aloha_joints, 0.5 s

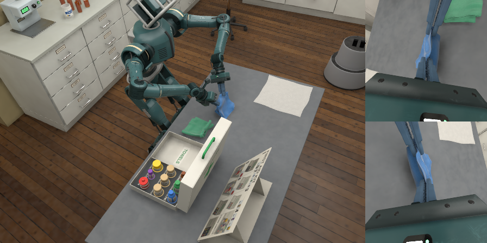R joints 107 52 -122 108 -92 28 -40, 526 -152 90, 44 49 -75, 87 -2 49, 4. L joints 92 22 -103 98 -116 41 -9, 523 -66 92, 42 -54 -73, -86 0 -50, 5. Torso joints 327. Base. Camera 1055 -1300 1343, -38 56 -74, 87 49 -8
[1.602, 0.379, -1.790, 1.710, -2.022, 0.707, -0.154, 0.04, 1.871, 0.913, -2.133, 1.893, -1.599, 0.495, -0.696, 0.03, 0.327, 0.000, 0.000, 0.000]

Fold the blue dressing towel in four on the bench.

[1.538, 0.405, -1.792, 1.853, -2.270, 0.770, 0.033, 0.06, 1.826, 0.992, -2.146, 2.057, -1.991, 0.483, -0.392, 0.00, 0.327, 0.000, 0.000, 0.000]
